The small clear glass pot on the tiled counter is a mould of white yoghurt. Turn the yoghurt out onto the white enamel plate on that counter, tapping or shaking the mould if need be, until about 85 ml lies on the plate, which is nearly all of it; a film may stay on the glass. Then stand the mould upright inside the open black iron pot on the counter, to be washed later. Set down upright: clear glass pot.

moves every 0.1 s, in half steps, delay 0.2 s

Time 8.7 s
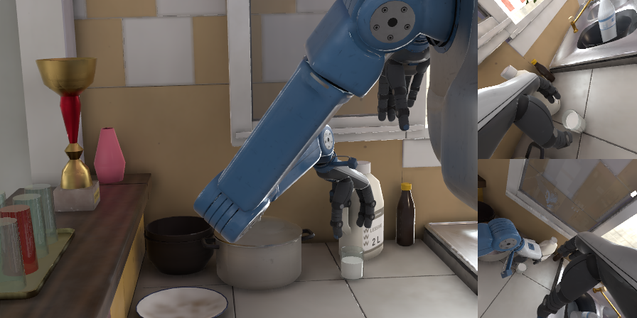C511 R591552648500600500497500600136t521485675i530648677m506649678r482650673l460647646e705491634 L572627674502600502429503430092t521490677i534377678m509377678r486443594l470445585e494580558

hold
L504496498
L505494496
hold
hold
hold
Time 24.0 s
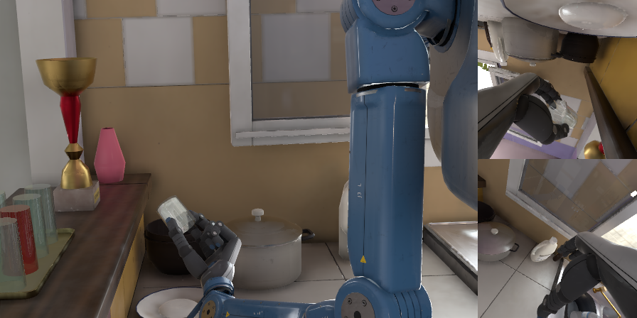C511 R591552648500600500497500600136t521485675i530648677m506649678r482650673l460647646e705491634 L465607625443430543453485413050t522471676i533399678m508400678r486439579l469441572e552605489

hold
hold
hold
hold
hold
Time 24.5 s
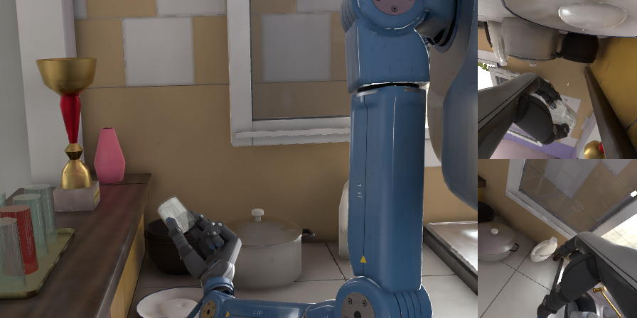C511 R591552648500600500497500600136t521485675i530648677m506649678r482650673l460647646e705491634 L465607625443430543453485413050t522471676i533399678m508400678r486439579l469441572e552605489

hold
hold
hold
hold
hold
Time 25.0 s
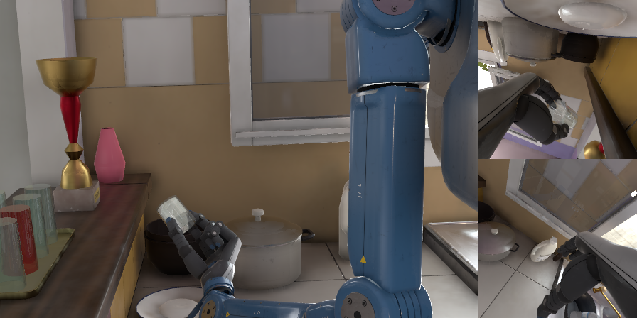C511 R591552648500600500497500600136t521485675i530648677m506649678r482650673l460647646e705491634 L465607625443430543453485413050t522471676i533399678m508400678r486439579l469441572e552605489

hold
hold
hold
hold
hold
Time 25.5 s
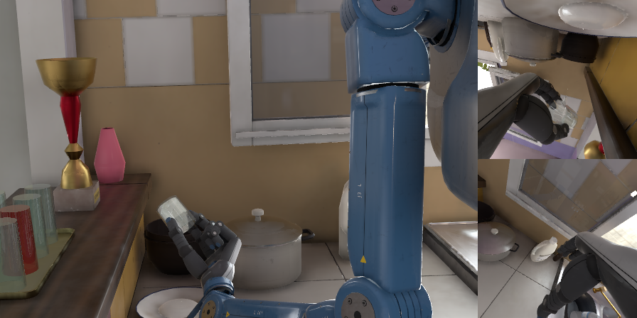C511 R591552648500600500497500600136t521485675i530648677m506649678r482650673l460647646e705491634 L465607625443430543453485413050t522471676i533399678m508400678r486439579l469441572e552605489

hold
hold
hold
hold
hold
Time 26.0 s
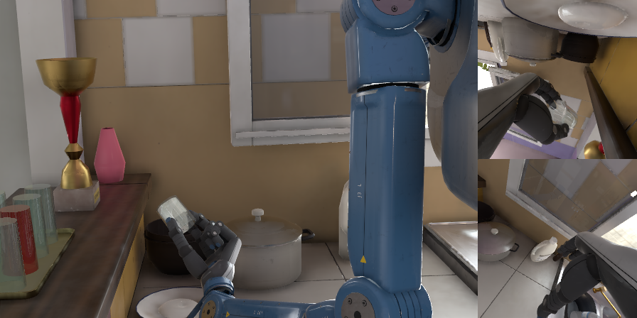C511 R591552648500600500497500600136t521485675i530648677m506649678r482650673l460647646e705491634 L465607625443430543453485413050t522471676i533399678m508400678r486439579l469441572e552605489

hold
hold
hold
hold
hold
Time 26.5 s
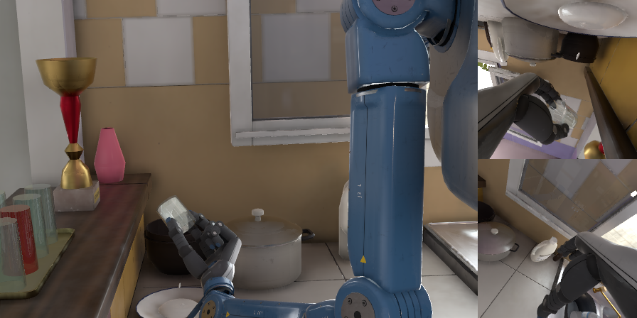C511 R591552648500600500497500600136t521485675i530648677m506649678r482650673l460647646e705491634 L465607625443430543453485413050t522471676i533399678m508400678r486439579l469441572e552605489

hold
hold
hold
hold
hold
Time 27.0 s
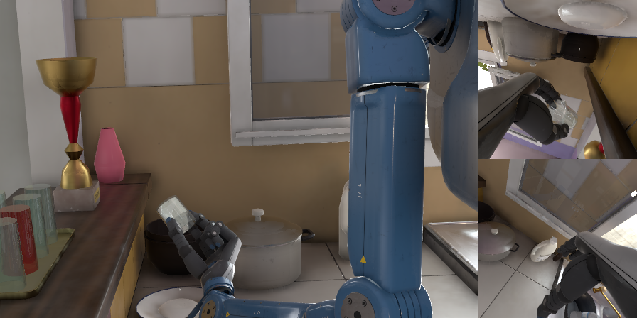C511 R591552648500600500497500600136t521485675i530648677m506649678r482650673l460647646e705491634 L465607625443430543453485413050t522471676i533399678m508400678r486439579l469441572e552605489

hold
hold
hold
hold
hold
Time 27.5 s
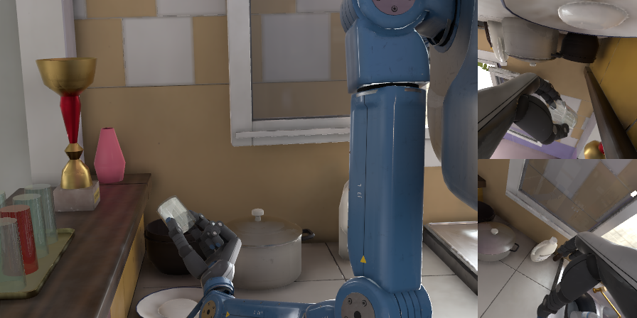C511 R591552648500600500497500600136t521485675i530648677m506649678r482650673l460647646e705491634 L465607625443430543453485413050t522471676i533399678m508400678r486439579l469441572e552605489

hold
hold
hold
hold
hold
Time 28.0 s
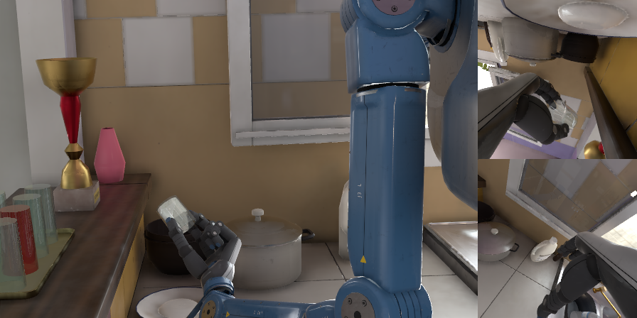C511 R591552648500600500497500600136t521485675i530648677m506649678r482650673l460647646e705491634 L465607625443430543453485413050t522471676i533399678m508400678r486439579l469441572e552605489

hold
hold
hold
hold
hold
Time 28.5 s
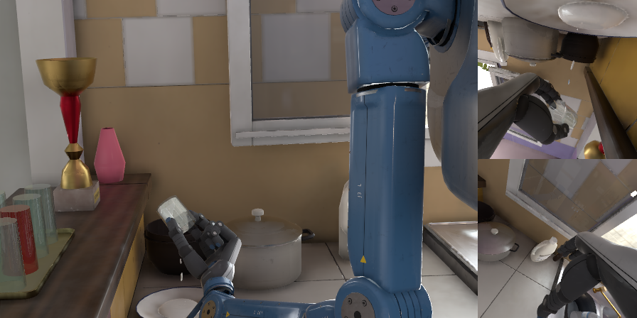C511 R591552648500600500497500600136t521485675i530648677m506649678r482650673l460647646e705491634 L465607625443430543453485413050t522471676i533399678m508400678r486439579l469441572e552605489

hold
hold
hold
hold
hold
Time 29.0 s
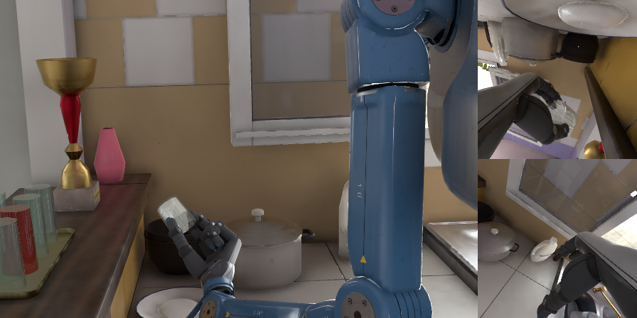C511 R591552648500600500497500600136t521485675i530648677m506649678r482650673l460647646e705491634 L465607625443430543453485413050t522471676i533399678m508400678r486439579l469441572e552605489

hold
hold
hold
hold
hold
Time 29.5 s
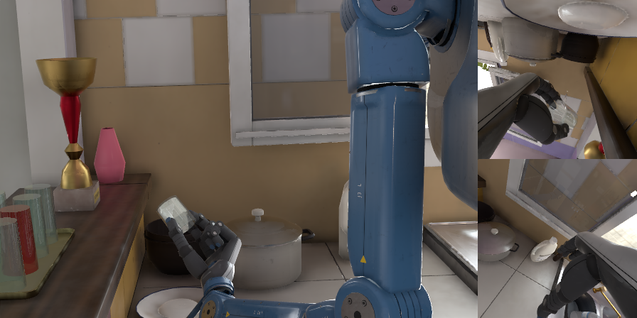C511 R591552648500600500497500600136t521485675i530648677m506649678r482650673l460647646e705491634 L465607625443430543453485413050t522471676i533399678m508400678r486439579l469441572e552605489

hold
hold
hold
hold
hold
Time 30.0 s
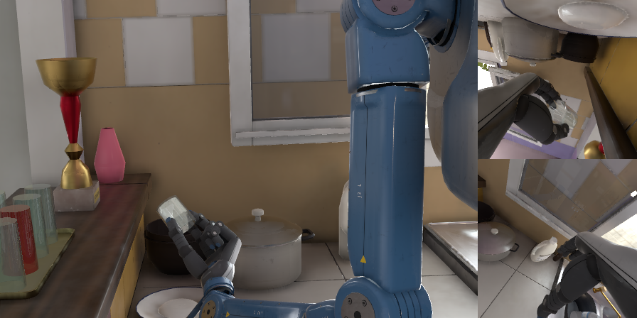C511 R591552648500600500497500600136t521485675i530648677m506649678r482650673l460647646e705491634 L465607625443430543453485413050t522471676i533399678m508400678r486439579l469441572e552605489

hold
hold
hold
hold
hold
